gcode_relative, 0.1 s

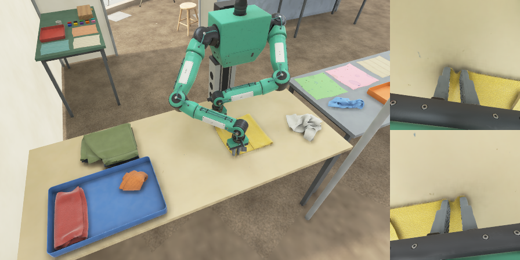R 603 -245 795, -1 0 -100, 0 -100 0, 18. L 341 -251 795, 0 0 -100, 0 100 0, 17. Base. Camera 1335 -741 1870, -66 23 -72, 34 94 -2

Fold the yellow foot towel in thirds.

T1 G91 G1 X-0.4 Y1.6 Z0.0 A0.0 B0.0 C0.0 S10.6
T2 G91 G1 X-0.9 Y2.1 Z-0.1 A0.0 B0.0 C0.0 S10.7
